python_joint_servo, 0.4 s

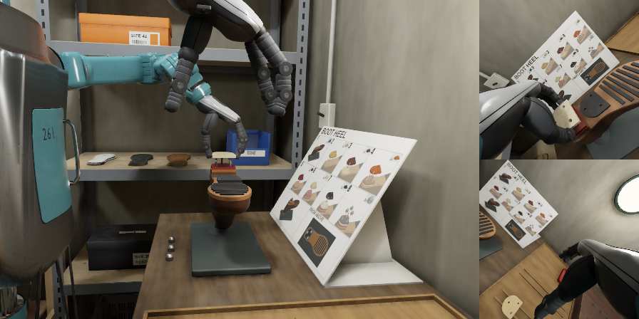R joints 68 72 -26 135 -101 102 -128, 388 -310 318, 0 0 -100, 100 0 0, 96, tips 15 -12 123, 21 106 124, 4 106 125. L joints 105 39 -97 122 59 -79 83, 470 110 204, 0 0 -100, -100 9 0, 49, tips 16 -14 124, 24 -78 126, 7 -78 125. Torso joints 344. Base. Camera 308 -702 314, 24 96 -15, 97 -24 2
right.servo_j([1.188, 1.251, -0.455, 2.357, -1.771, 1.780, -2.236])
right.gripper.move(0.096)
right.move_thumb(0.015, -0.012, 0.123)
right.move_index(0.021, 0.106, 0.124)
right.move_middle(0.004, 0.106, 0.125)
left.servo_j([1.827, 0.674, -1.689, 2.136, 1.023, -1.381, 1.453])
left.gripper.move(0.049)
left.move_thumb(0.016, -0.014, 0.124)
left.move_index(0.024, -0.078, 0.126)
left.move_middle(0.007, -0.078, 0.125)
torso.move(0.344)
base.move(0.000, 0.000, 0.000)

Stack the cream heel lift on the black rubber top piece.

right.servo_j([1.184, 1.253, -0.456, 2.359, -1.772, 1.776, -2.236])
left.servo_j([1.819, 0.533, -1.670, 2.075, 1.027, -1.434, 1.524])
left.gripper.move(0.034)
left.move_thumb(0.016, -0.025, 0.123)
left.move_index(0.024, -0.073, 0.125)
left.move_middle(0.006, -0.072, 0.124)
